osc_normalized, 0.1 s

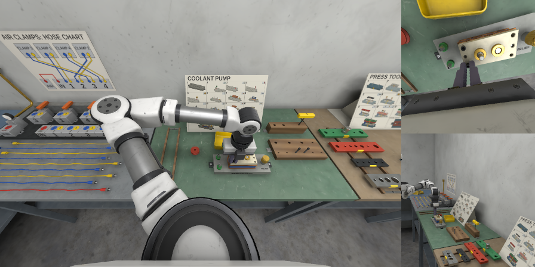R 535 -137 81, 0 0 -100, -1 -100 0, 9. Base. Head 0 49. Camera 248 0 576, 66 0 -75, 0 -100 0

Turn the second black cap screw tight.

[0.000, 0.000, 0.000, 0.000, 0.000, -0.355, 1.00, 0.000, 0.000, 0.000, 0.000, 0.000]
